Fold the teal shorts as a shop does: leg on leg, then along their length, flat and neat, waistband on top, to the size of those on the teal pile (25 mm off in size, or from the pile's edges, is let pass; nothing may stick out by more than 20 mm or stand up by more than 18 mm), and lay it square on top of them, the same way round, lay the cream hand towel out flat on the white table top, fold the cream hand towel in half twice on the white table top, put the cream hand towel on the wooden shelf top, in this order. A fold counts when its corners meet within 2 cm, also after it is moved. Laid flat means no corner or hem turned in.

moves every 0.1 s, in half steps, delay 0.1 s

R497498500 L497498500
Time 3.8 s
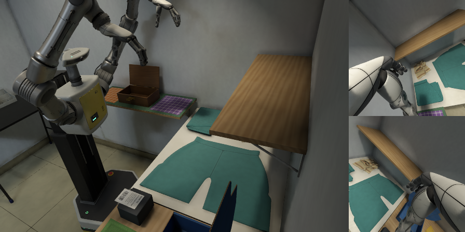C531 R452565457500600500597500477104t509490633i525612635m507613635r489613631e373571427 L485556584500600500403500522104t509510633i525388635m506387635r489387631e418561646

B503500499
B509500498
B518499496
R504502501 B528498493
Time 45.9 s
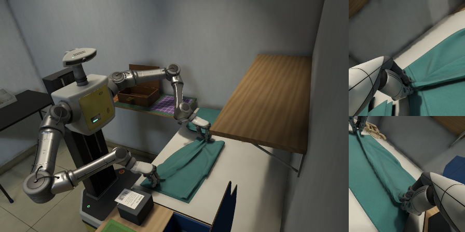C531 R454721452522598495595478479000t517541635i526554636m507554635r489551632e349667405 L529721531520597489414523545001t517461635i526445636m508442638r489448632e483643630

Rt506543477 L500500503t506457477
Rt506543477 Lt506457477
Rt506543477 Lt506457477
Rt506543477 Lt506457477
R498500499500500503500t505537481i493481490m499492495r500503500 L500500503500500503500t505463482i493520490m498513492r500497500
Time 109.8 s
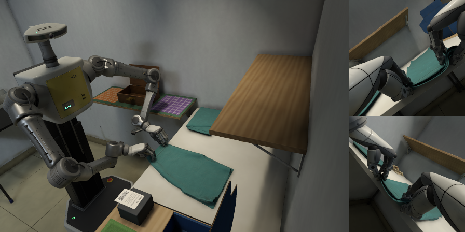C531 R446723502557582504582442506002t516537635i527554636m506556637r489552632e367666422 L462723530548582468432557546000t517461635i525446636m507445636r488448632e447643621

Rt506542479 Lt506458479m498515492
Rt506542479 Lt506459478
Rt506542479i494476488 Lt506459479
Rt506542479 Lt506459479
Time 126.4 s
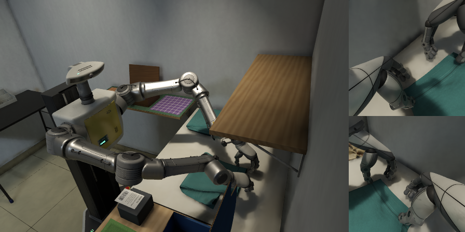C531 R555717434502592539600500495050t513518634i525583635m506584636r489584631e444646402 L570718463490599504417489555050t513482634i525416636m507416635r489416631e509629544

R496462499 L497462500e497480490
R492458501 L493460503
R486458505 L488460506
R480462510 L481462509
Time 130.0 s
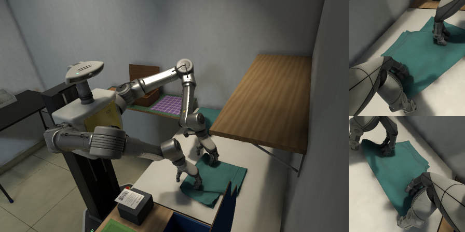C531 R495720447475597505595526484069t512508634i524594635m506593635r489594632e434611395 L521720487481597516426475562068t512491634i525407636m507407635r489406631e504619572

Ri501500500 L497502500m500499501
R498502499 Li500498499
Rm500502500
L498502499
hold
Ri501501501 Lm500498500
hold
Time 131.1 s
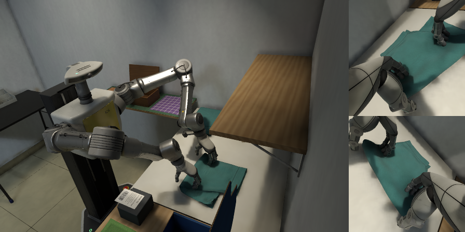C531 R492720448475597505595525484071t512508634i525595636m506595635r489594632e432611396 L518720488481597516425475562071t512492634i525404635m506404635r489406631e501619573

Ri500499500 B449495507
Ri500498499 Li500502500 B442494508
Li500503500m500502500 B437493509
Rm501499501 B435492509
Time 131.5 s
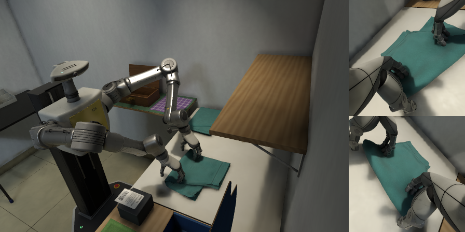C531 R472720460475597504596525486070t512508634i525595635m506595635r489594632e414611405 L497720501481597515424475560071t512492634i525404635m506404635r489406631e480619584

Ri501498500 Li500503500m500502501 B436493509
Lm500502501 B440494508
Rm500499500 B446494507
Li500502500 B454495506
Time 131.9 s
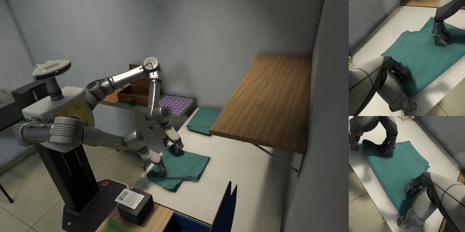C531 R447720473475597503596525489069t512508634i526594635m507594636r489594632e392611416 L471720514480597515423475558069t512492634i525406635m506406636r489406631e453619597

B464496506
R498502499i499499501 Lm500501500 B476497504
B489499502
hold
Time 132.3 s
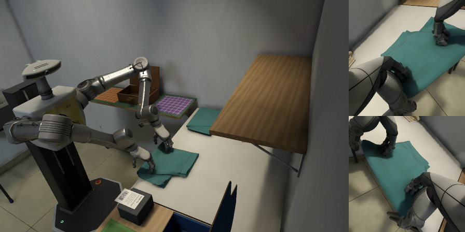C531 R435720479475597503596525490069t512508634i525593636m507594635r489594632e378612423 L458720521480597515422475557069t512492634i525407635m506407636r489406631e437619604

Lm501500499
hold
Ri500503499m500502500 Li500498500m500497500
Li500497501
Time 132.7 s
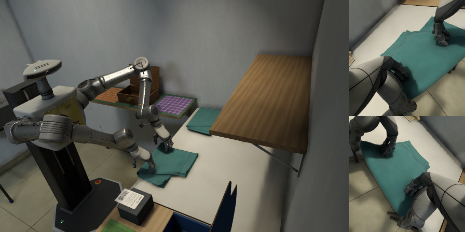C531 R435720479475597503596525490067t512508634i525591636m507592635r489594632e378611423 L459720520480597515422475557067t512492634i525409635m507409635r489406631e436619604

Ri500503499m499502500 Lm500497501
Li500497500
Ri500503500 Lm500497501
Rm500502500 Lm500497500
R498498499500500500500t500499500m500503501 L498498499500500500500t500501500i500496500m500496500r500499500
R497498500500500497500t499496500i500507500m500506501r500504500 L497496500498500499500t499504500i500492500m500492500r500495500
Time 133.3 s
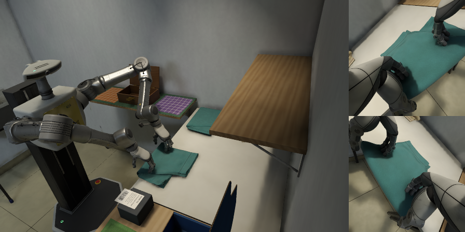C531 R435720479475597503596526491069t512508634i525593635m506593635r489594632e378611423 L458720521480597515422475557068t512492634i525407636m507407635r489406631e436619604

R496496499499502494500t499493500i500511500m501511501r500507500 L494496501496500495500t499507500i500488499m500488500r500492500
R493494500498504489500i501512500m501512500 L493494503494500491500i500488499m499489500
R490492500498504486500i501509500 L492492504493500490500m499492500
R487492501497504483500t500498500m500506499 L489492505491498489500t500502500
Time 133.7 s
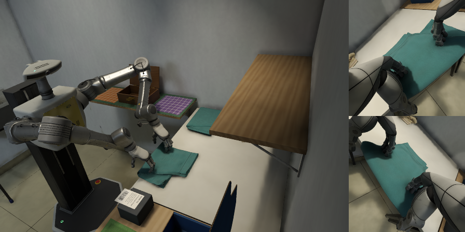C531 R435719479481598502597520488085t511502634i525604635m507604636r489601632e377612421 L458719521484598511421481558087t511498634i525395635m506395635r489399631e435620607

R486492502497502480500i500499500m500502500 L488492503489498485500i500503501m500501500
R489494502498502479500i500495500m500497500 L488494506488498482500i500505501m501504500
R490498503500500480500m500495500 L489498505490496483500m501505500
R492502501498498482500i500497500m500495500e498528486 L490502503489494485500
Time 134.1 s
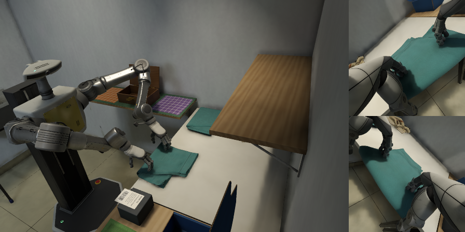C531 R433718479495600501599505486087t510501634i525603635m507605635r489601632e375616417 L457718522496600504419495558087t510499634i525397636m506396635r489398631e434625614

R492504501498496482500 L490504503489492485500i500501500m500502500
R493504503500496480500 L490506503489490485500
R492506501500496480500 L490504503490488483500
R492506501497494480500 L490506500490488483500
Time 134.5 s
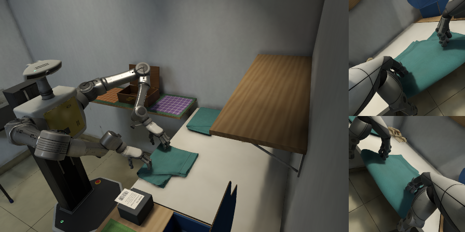C531 R433719480509600500599491489085t510501634i525601635m507602635r489601632e375622413 L456719522508600496415509552085t510499634i525399636m507399635r489398631e433632618

R493508503497494480500e498532489 L490508500490488483500e508534496
R495508504498494482500e500532493 L492508501490486483500
R495508504498494482500e499538492 L493508500490486483500
R494510501498494482500e497540490 L493510500492488484500
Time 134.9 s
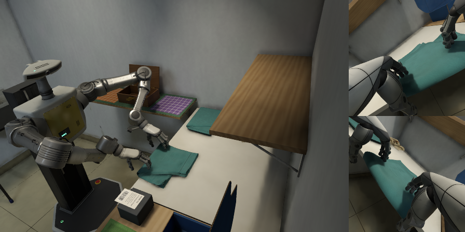C531 R432720481523597499597477494085t510501634i525601635m507601635r489601632e374630411 L455720522521597490412523542085t510499634i525399636m507399635r489398631e433640618

R494510501500494480500e495542489 L493510500493488483500
R496508502500496480500e497540490 L494510498494488481500
R497510500501496478500e496544492 L495510496492488480500
R500514500500494476500e496548495 L498512496494488478500
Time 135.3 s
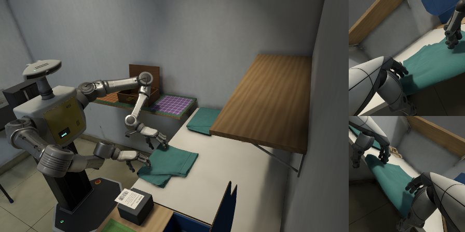C531 R432722481537593499593463498085t510501634i525601635m507601635r489601632e374638409 L454722522535593487413537533085t510499634i525399636m507399635r489398631e435648616

R499516502500494476500 L499514494493488475500
R500514503499496477500 L499514492494488478500
R503514502500496480500 L501514491494490481500
R509512501501498486500 L507512490496492485500
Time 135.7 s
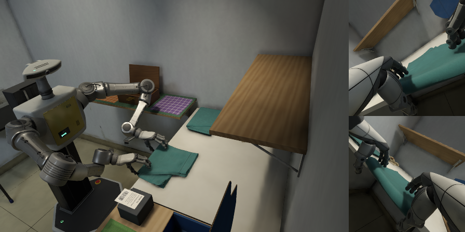C531 R433725482553585500585447501085t510501634i525601635m507601635r489601632e373648408 L455725521550585486418552523085t510499634i525399636m507399635r489398631e436659610

R512510501501498491500 L511510491
R514506501 L515508493500498497500
R520504500e507498507 L518504496
R518502498 L518502496
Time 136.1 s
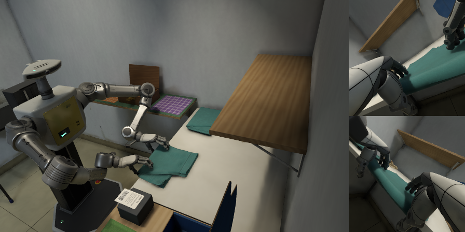C531 R437727482557582501582443502085t510501634i525601635m507601635r489601632e373653409 L458727519555582486420557519085t510499634i525399636m507399635r489398631e436664606

R516500499 L514500495
R508498499
hold
L498498499
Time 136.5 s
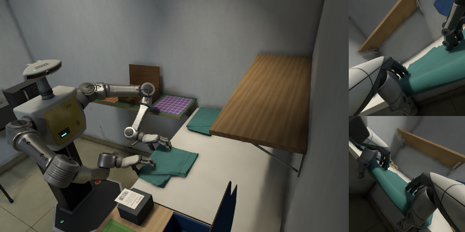C531 R440728482557582502582443502085t510501634i525601635m507601635r489601632e374652410 L461728518555582486420557520085t510499634i525399636m507399635r489398631e436664606

hold
Ri500499500m500499500 Lm500501500r500501500
R496498499t501503500i500495500m500496500r500496500 L497496500t501497500i500503500m500505500r500505500
R496496499t501504500i500495500m500495500 L496496502
R496496499i500495500m500495500r500496500 L494494501t501496500i500503500m500505500r500505500
R496494499t501504500i500495500m500495500r500495500 L494494501t501496500i500503500m500505500r500505500
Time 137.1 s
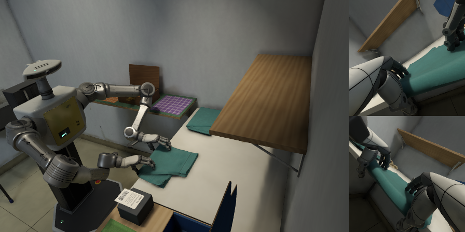C531 R440728482557582502582443502078t511503634i525597635m507598635r489598632e374652410 L461728519555582486420557520079t511497634i525401636m507402635r489402631e436664607

R494494498t501504500i500495500m500495500 L496494502i500504500m500505500r500505500e502494497
Rt501504500i500495500m500495500r500495500 L496496502t501496500m500505500r500505500e502494497
R496496499t501504500i500495500m500495500r500495500 L494496501t501496500i500504500m500505500r500505500
R494494501t501504500i500495500m500495500r500495500 L493494503t501496500i500504500m500505500r500505500
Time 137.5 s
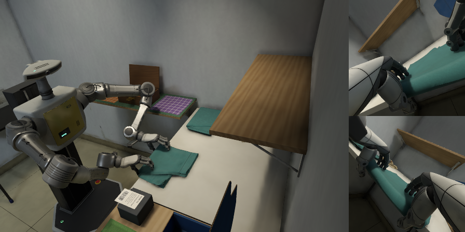C531 R439727481557582501582443502068t512508634i525592635m507592635r489593632e373652409 L460727519555582486420557520070t511493634i525405636m507408635r489408631e436663607

R493494500t501504500i500495500m500495500r500495500 Lt501496500m500505500r500505500
Rt501505500i500495500m500495500r500495500 L496494502t501496500i500504500m500505500r500505500
R496496499t501505500i500495500m500495500r500495500 L496494502t501496500i500504500m500505500r500505500
R496496499t501505500i500495500m500495500r500495500 L496494502t501496500i500504500m500505500r500505500
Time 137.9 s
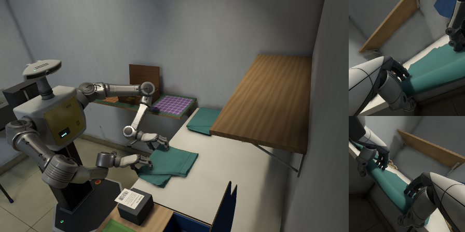C531 R438726482557582502582443502057t512512634i525585635m507586635r489587632e373651409 L460726519555582486420557520060t512488634i525409636m507414635r489414631e436663607

R494494498t501504500i500495500m500495500r500495500 L494494501t501496500i500505500m500505500r500505500
Rt501504500i500495500m500495500r500495500 L494494501t501496500i500505500m500505500r500505500
R496494499t501504500i500495500m500495500r500495500 L496496502t501496500i500505500m500505500r500505500
R496494499t501504500i500495500m500495500r500494500 L496496502t501496500i500506500m500505500r500505500
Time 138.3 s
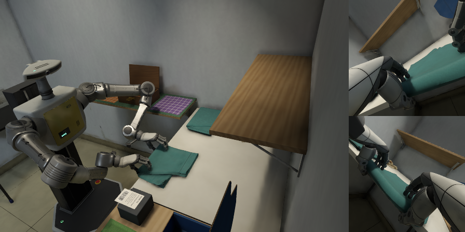C531 R438726481557582502582443502046t513517634i525579635m507580635r489581632e373651408 L459725520555582486420557520050t513483634i525415636m507420635r489420631e436662607

R494494498t501504500i500495500m500495500r500494500 L494496501t501496500i500506500m500505500r500505500
Rt501504500i500495500m500495500r500494500 L494494501t501496500i500506500m500505500r500505500
R496496499t501504500i500495500m500494500r500494500 L494494501t501496500i500506500m500506500r500505500
R496494499t501504500i500495500m500494500r500494500e502494501 L494494501t501496501i500506500m500506500r500505500
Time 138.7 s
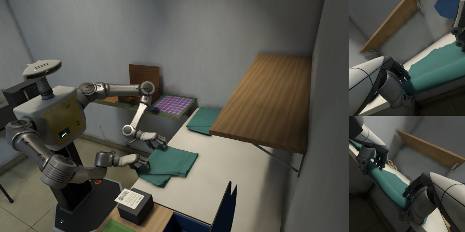C531 R437725481557582502582443502036t514522634i525573635m507574636r489573632e372651408 L459725520555582486420557520039t514479634i525422636m507426636r489426631e436662608

R494494498t501504500i500495500m500494500r500494500e500496500 L494496501t501496500i500506499m500506499r500505500
R494496498t501505500i500495500m500494500r500494500e500496500 L496496502t501495500i500506499m500506499r500505500
R496496499t501505500i500494500m500494499r500494500 L495494504t501494500i500506500m500506500r500506500
R496496499t501505500i500494500m500494499r500494500 L493494503m500505500r500506500
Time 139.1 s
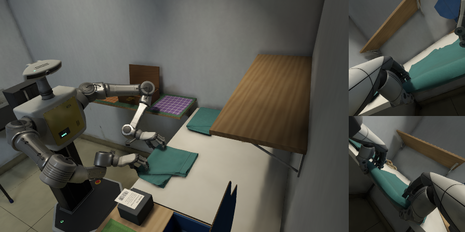C531 R436724481557582501582443502025t514526634i525568636m507567636r489566632e372650408 L458724521555582486420557520027t514474634i525430635m507432635r489431632e436662608

R496494499t501505500i500494499m500494499r500494500 L494496501t501495500i500504500m500506500r500506500
R494494498t501505500i500493499m500495500r500494500 L494496501t501494500i500506500m500507499r500506500
R493496500t501505500i499494500m500495500r500494499 L494494501t501494500m500507499r500506500
R494496501t501506500i499495500m500495500r500494499 L496494502t501494500i500505500m500507499r500506499
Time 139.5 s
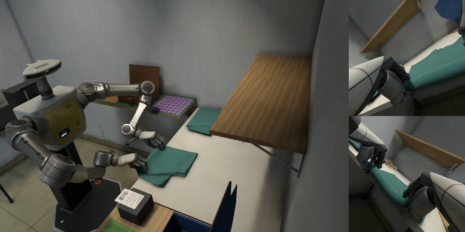C531 R436723481557582502582443502014t515531634i526561635m507561635r489559632e372649407 L457723521555582486420557520016t515469634i525435635m507437636r489438632e436662609

Rt501506500i499493500m500494500r500494500 L496496502t501494500i500506500m500507499r500506499
Rt501507500i500492499m500493500r500496500 Lt501493500i500506500m500507499r500506499
Rt501508500i500492498m500493499 Lt501494499i500507499m499508498r500505500
Rt502517495i498489496m499493496 Lt501497499i499508498m499505498
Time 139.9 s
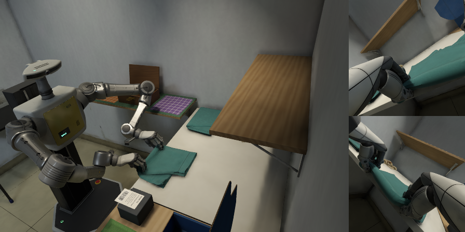C531 R435723481557582502582443502009t515532635i526558637m507557637r489553632e372649407 L457723521555582486420557520009t516466635i525440637m507442637r489444632e436662609

Rt504534487i495482492m498488493 Lt502489497i499506498m499505497
R497500498t507548477i492475487m498483491 Lt503472491i497513495m499509495
R497500498t507547477 Lt505459482i495520490m499513493
Rt507547477i495475487 Lt506455478i494524488m499515492
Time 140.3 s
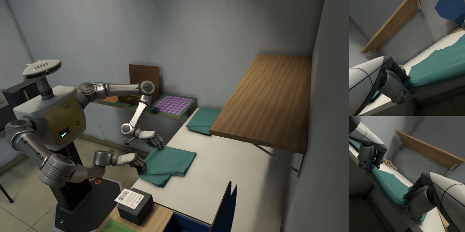C531 R435723481557582502582443502004t516534635i523554635m505555637r489553632e372649407 L457723521555582486420557520006t516465635i526443636m506443637r489446632e436662609

Rt506546478 Lt506456478
Rt506545477 Lt506457478r500508496
Rt506545477 Lt506457478
Rt506545477 Lt506456478m498516492
Rt506545478 Lt506456478i494525488
